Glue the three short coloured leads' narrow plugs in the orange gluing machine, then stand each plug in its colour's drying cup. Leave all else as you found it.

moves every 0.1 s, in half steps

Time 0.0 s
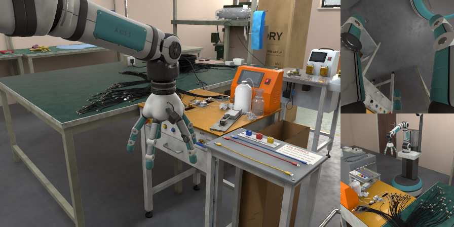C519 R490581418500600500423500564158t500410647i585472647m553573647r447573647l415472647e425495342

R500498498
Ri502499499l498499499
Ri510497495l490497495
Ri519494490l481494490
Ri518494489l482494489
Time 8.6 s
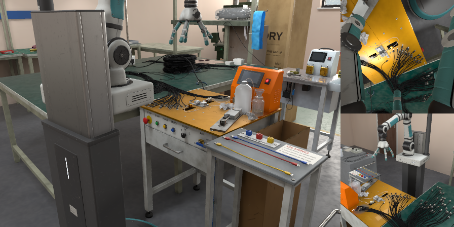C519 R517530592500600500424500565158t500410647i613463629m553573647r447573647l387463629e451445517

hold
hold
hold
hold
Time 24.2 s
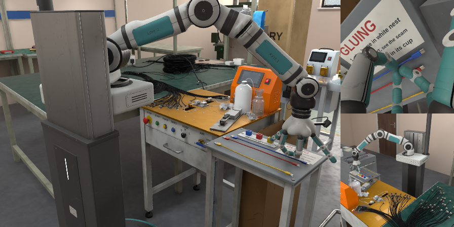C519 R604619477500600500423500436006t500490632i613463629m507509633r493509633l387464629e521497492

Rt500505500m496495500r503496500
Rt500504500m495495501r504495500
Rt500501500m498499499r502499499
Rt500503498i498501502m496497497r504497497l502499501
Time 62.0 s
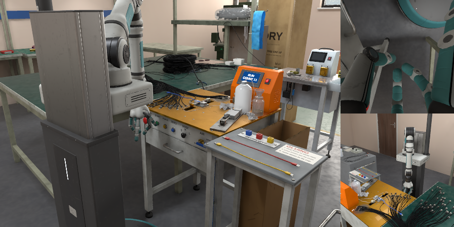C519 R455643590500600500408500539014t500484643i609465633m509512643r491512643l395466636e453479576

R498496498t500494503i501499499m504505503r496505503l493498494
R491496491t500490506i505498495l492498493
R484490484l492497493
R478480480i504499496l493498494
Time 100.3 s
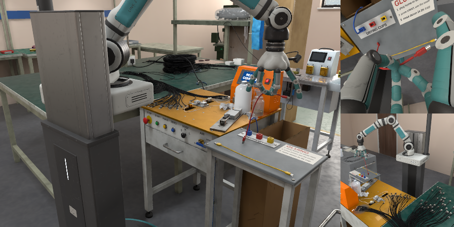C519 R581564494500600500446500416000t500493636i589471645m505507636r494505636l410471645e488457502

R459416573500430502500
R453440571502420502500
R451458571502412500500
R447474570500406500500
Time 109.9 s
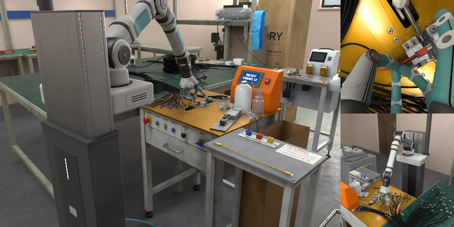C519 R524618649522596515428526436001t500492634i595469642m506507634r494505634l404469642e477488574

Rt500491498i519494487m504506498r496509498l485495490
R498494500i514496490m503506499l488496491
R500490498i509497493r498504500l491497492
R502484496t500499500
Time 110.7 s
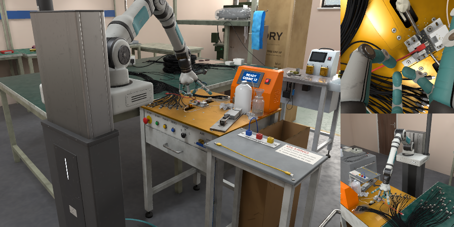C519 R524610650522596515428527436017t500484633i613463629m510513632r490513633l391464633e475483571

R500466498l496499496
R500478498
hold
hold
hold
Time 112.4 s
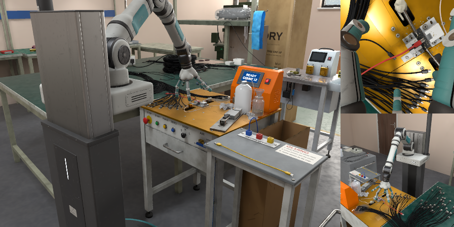C519 R523606648519597513426523437150t500420647i613463629m549568647r451568647l391464633e475481570

R481482470492510515500t500508500m494492500r506492500
R469478457490516519500t500506500m494492500r506492500
R454478447488522521500m494492500r506491500
R439478438490526521500t500504500m494492500r506491500
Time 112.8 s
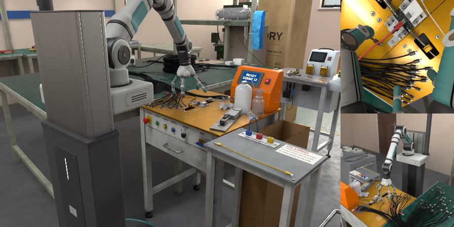C519 R515602639507600504416508446127t500428647i613463629m542558647r458558647l391464633e474476566

R426482429492530517500t500505500m494492500r506491500
R413488423493534511500t500506500m494492500r506491500
R401496420497538506500t500507500m494492500r507491500
R393500417498540504500t500507500m494491500r507491500
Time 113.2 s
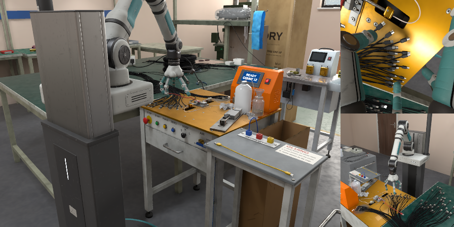C519 R495600622500600500405500470105t500436647i613463629m535548647r466547647l391464633e467466559

R391500415500540502500t500508500m494491500r507491500
R390500413500540500500t500508500m493491500r507491500
R392500413500542500500t500508500m493491500r507491500
R395506417498542502500t500508499m493491499r507490499
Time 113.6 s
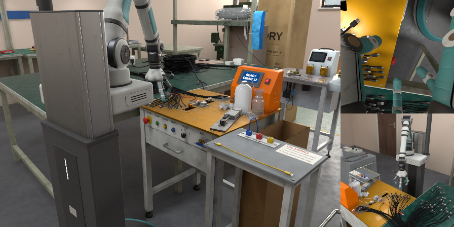C519 R472601604501600501400501501080t500446647i613463629m527537647r474536647l391464633e455456548

R397514420498540502500t500509499m493490499r507490499
R406532425500538502500t500510500m493490500r507490500
R418552432500534502500t500511500m493490500r507491500
R436578442498530502500t500511500m493490500r507491500
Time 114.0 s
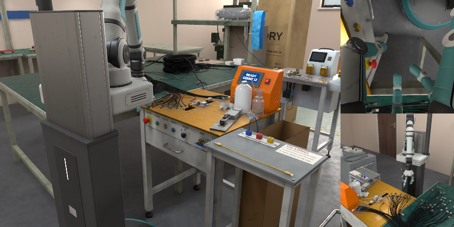C519 R453610589500600500404500527053t500459646i613463629m518526647r482525647l391464633e448453546

R453600459498524502500t500511500m493490500r506491500
R473610475500518500500t500511500m497495500r503495500
R491610489502512500500t500511500m497496500r502496500
R504598502t500511500
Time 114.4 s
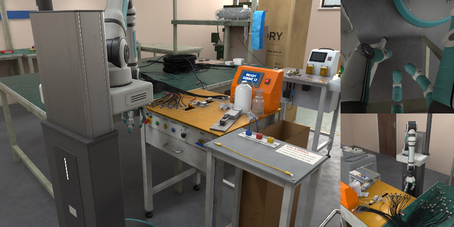C519 R448633584500600500408500539032t500473647i613463629m514519647r487518647l391464633e447467566

R515576510500502500500t500502499m497496499r503497499l497499497
R520550516t500507496i498501502m494492496r506492496l499500499
R522526516t500502500i500501500m500500499r500501500l496499497
R520508514t500504499m498498498r501498498l497499497
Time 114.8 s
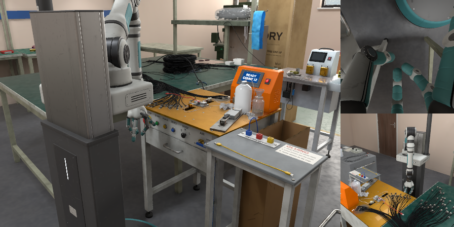C519 R452643588500600500408500539022t500479645i612464630m510514645r490514645l390464632e450479576

R517500512t500509496i497501503m496494496r504494496l500500499
R513498509t500515491i494501505m492488492r508488492l505502505
R507498507t500511494m494491495r506491495l506502505
R504498504t500504498i494502505m497497498r503497498l506502504
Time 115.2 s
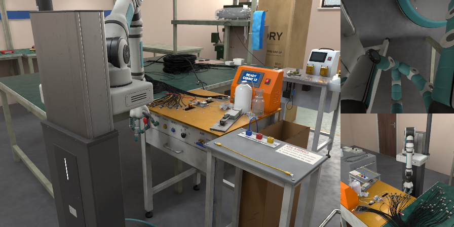C519 R454643590500600500408500539000t500492638i607465634m506505640r494505640l397466637e452479576

Rt500488508i506498495m506512506r494512506l491497492
R498498496m506512506r494512506
R493496493t500490506l490497492
R487490487l491497493
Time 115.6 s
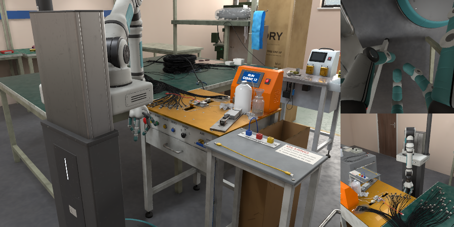C519 R454643589500600500408500539024t500480646i612464630m512516646r488516646l392465633e452479576

R480484482l492497492
R475468476l494498494
R475448474l498499498
R480424480
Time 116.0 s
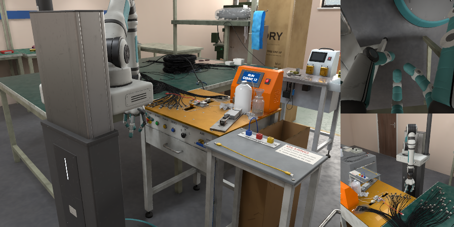C519 R449634585500600500408500539026t500479647i612464630m512517646r488517646l387463629e448473571

R493402489l499500499
R509392505l501501501
R526394521500502502500
R548406539500504502500
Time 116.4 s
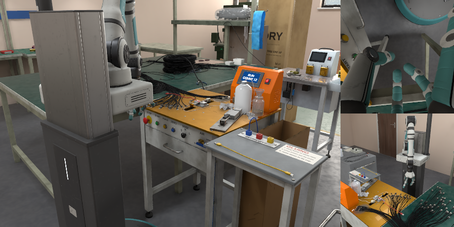C519 R452612588500600501408499540026t500479647i612463630m512517646r488517646l387464629e447457552

R568420555500506500500
R584438570498510500500
R592456575498514500500
R598470574498518498500
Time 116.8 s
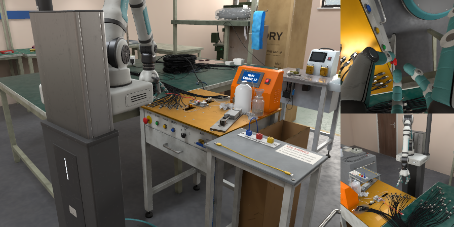C519 R469601603499600500412499548026t500479647i612463630m512517646r488517646l387464629e452454546

R600478574497522494500
R596484570495522488500
R590488567492522485500
R583492562488522479500
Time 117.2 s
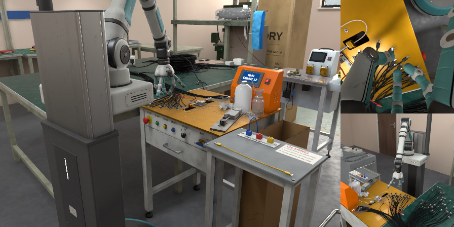C519 R490598618507600494421509561026t500479647i612463630m512517646r488517646l387464629e460460554

R577498560485520473500
R571502561483516470500
R569502559481516468500
R566504555481514470500
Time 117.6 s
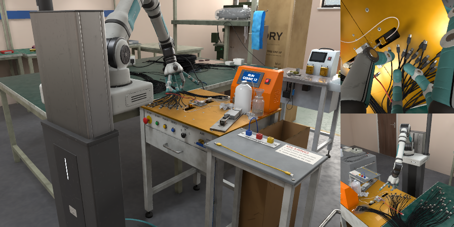C519 R506598631526594478435534568026t500479647i612463630m512517646r488517646l387464629e463473568

R562508552483512474500
R553514547486510479500
R546518539486506483500
R542520534488502485500
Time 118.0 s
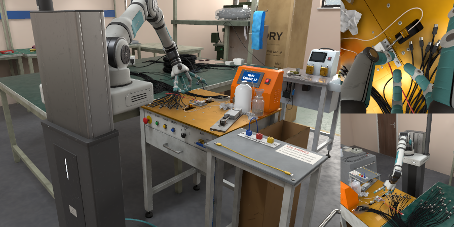C519 R517601641537586466445550567026t500479647i612463630m512517646r488517646l387464629e466490579

R535522530491500489500
R531522525493500491500
R526520521495500492500
R520514516495498494500
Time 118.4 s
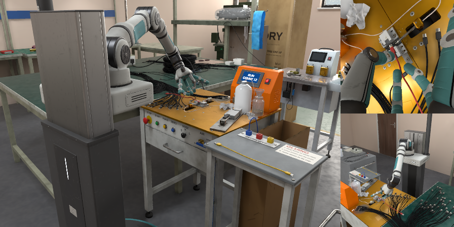C519 R524606646542582461448557564026t500479647i612463630m512517646r488517646l387464629e468504585

R513510509
R506504503500500498500
R504500500500500498500
hold
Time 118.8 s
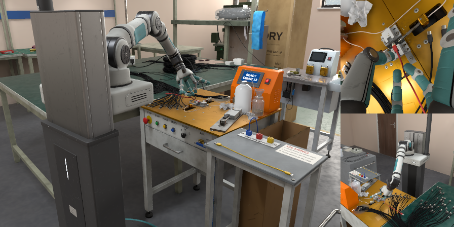C519 R525607648544581460449559563026t500479647i612463630m512517646r488517646l387464629e469509587

hold
hold
R502502496
R505508493
R509516489
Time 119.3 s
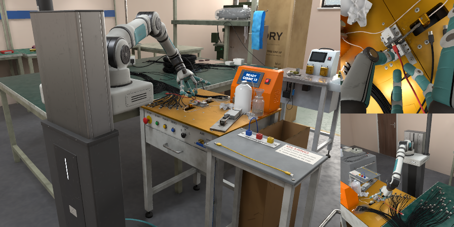C519 R526608647544581460449558563026t500479647i612463630m512517646r488517646l387464629e469509587

R511520487
R509522487500502500500
R507522489
R503520494
